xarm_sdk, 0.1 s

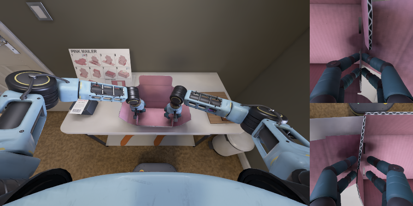R 441 -110 43, 6 0 -100, 4 100 0, 20, tips 19 -17 131, 19 19 131, -19 18 131, -19 -18 131. L 488 104 40, 25 -1 -97, 4 100 0, 0, tips 18 6 131, 19 -8 131, -19 -8 131, -19 6 131. Base. Head 0 55. Camera 123 0 636, 57 0 -82, 0 -100 0
right.set_servo_cartesian([440.9, -109.7, 42.9, 179.8, 3.2, 177.9])
right.set_gripper_position(152)
right.move_thumb(18.5, -16.9, 131.2)
right.move_index(18.6, 19.3, 130.6)
right.move_middle(-18.6, 17.7, 130.9)
right.move_ring(-18.6, -18.4, 130.8)
left.set_servo_cartesian([487.7, 103.6, 40.1, -179.9, 14.5, 177.9])
left.set_gripper_position(0)
left.move_thumb(18.4, 5.6, 130.5)
left.move_index(18.6, -8.3, 130.8)
left.move_middle(-18.6, -7.6, 130.9)
left.move_ring(-18.6, 5.9, 131.2)
base.move(0.0, 0.0, 0.0)
head.move(0.0, 55.1)

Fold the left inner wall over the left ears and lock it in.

right.set_servo_cartesian([441.7, -107.3, 42.5, 179.8, 3.2, 177.9])
right.set_gripper_position(103)
right.move_thumb(18.5, -12.7, 131.2)
right.move_index(18.6, 18.3, 130.6)
right.move_middle(-18.6, 13.7, 130.9)
right.move_ring(-18.6, -14.4, 130.8)
left.set_servo_cartesian([489.2, 104.0, 33.8, -180.0, 14.0, 177.8])
left.move_thumb(18.5, -3.2, 126.4)
left.move_index(18.6, 5.2, 124.5)
left.move_middle(-18.6, 7.0, 124.3)
left.move_ring(-18.6, -9.5, 123.8)
head.move(-0.2, 55.0)
